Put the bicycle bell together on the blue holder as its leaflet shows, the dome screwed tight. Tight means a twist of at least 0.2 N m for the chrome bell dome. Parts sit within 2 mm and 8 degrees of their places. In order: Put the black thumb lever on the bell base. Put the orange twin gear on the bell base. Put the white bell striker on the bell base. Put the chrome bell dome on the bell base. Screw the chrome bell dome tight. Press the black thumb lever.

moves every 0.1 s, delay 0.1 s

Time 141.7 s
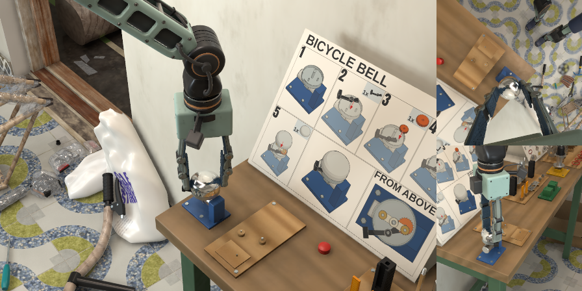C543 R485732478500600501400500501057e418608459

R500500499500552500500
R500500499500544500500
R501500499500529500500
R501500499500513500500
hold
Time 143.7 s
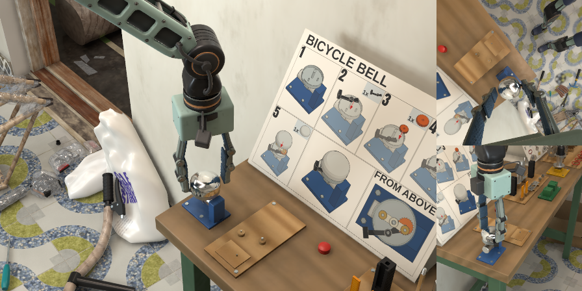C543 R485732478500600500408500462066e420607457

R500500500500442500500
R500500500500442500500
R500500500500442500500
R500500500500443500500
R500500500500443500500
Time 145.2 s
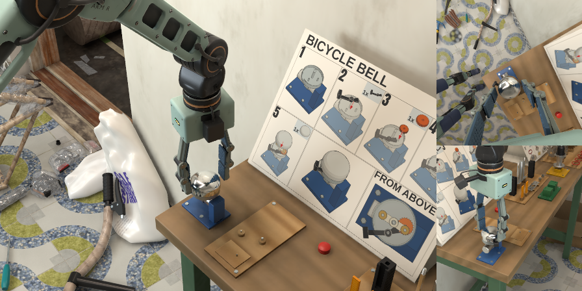C543 R485732478501600500584499555066e441603430

R500500500500442500500
R500501500500443500500
R500501500500442500500
R500500500500444500500
R500500500500452500500
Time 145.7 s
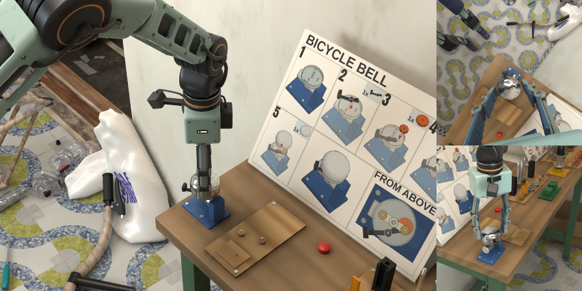C543 R485732478500600500489500599066e448606422

R500501501501463500500
R500501500501480500500
R500500499500494500500
R500500500
hold
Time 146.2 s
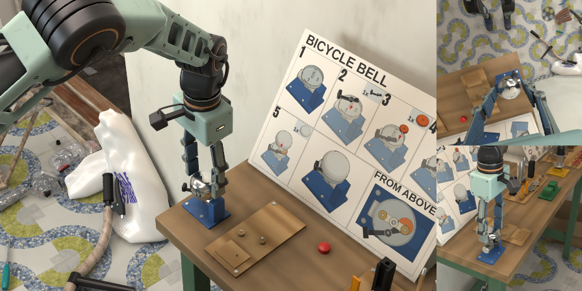C543 R485732478500600500438500578066e452608418

hold
hold
R500500500500500500482
hold
hold
hold
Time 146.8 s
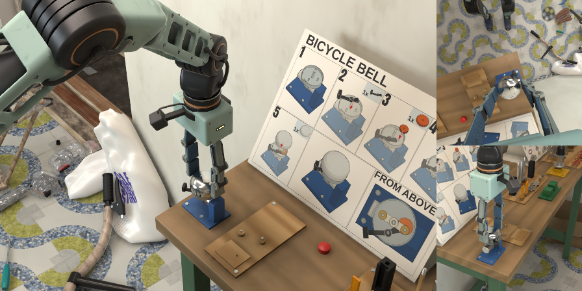C543 R485732478500600500438500578058e452608418

hold
hold
R499500500500508500500
R499500500500522500500
R499500500500537500500
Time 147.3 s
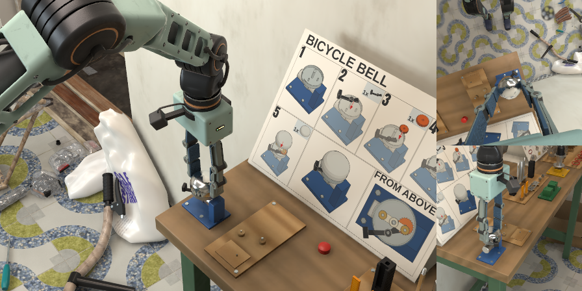C543 R486732478501600500442500581057e451608418

R499500500500548500500
R499500500500556500500
R499500500500559501500
R500500500500559501500
R499500500500558500500
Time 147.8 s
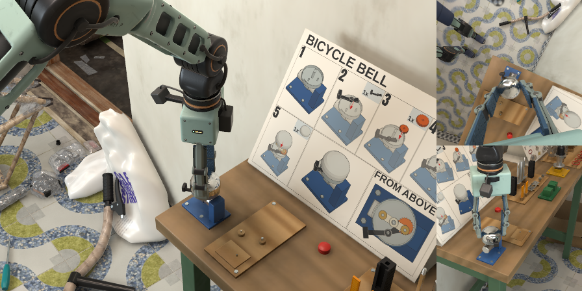C543 R486732478500600500529500596057e446604425

R499500500500559500500
R499500500500558500500
R500500500499559500500
R500500500499558500500
R500500500500557500500e485499518
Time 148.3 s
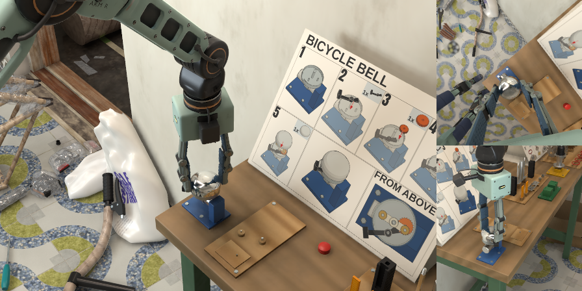C543 R485732478500600501599499516057e439602433

R500500500500559500500
R500500500500559500500
R500500500500558501500
R500500499500558501500
R500500499500558500500
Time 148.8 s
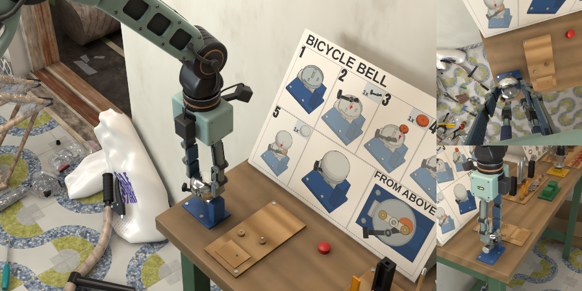C543 R485732478501600500559500419057e432602443

R500500499500558500500
R500500499500559500500
R500500499500558500500
R500500499500558500500
R500500499500559500500
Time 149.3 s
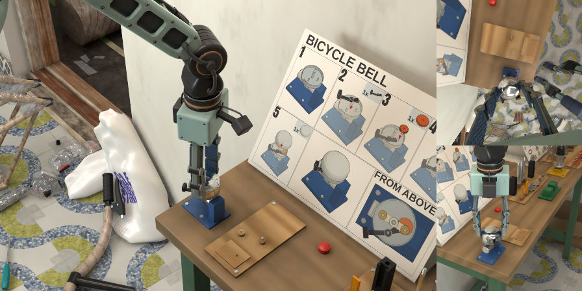C543 R485732478500600500454500411057e425604451

R500500499500559499500
R500500499499557499500
R500500499499558500500
R500500499500555500500e486511517
R500500499500549500500
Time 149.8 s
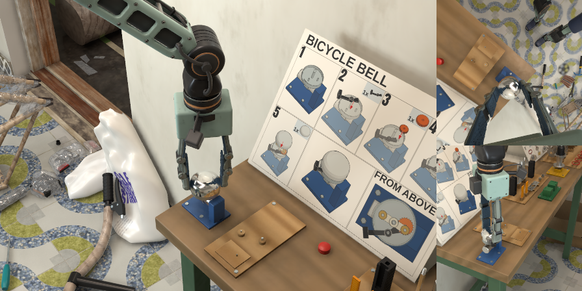C543 R485732478500600501400500501057e419608459

R500500499499541500500
R500500499499535500500
R500500499500528500500
R500500499500521500500
R500500499500514500500
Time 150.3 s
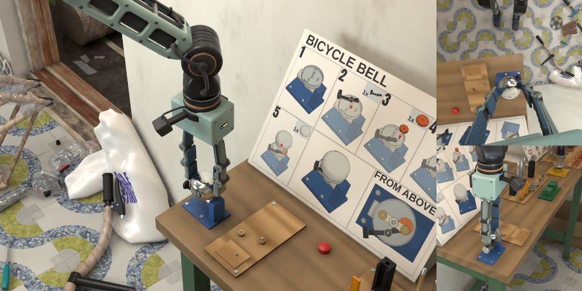C543 R485732478500600501427500568057e414613465

R500500499500507500500
hold
hold
R500500499499501500527
hold
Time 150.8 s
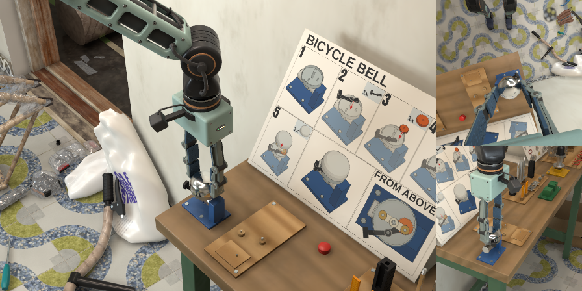C543 R485732478501600501436500576057e413613466

hold
hold
hold
hold
R500499500
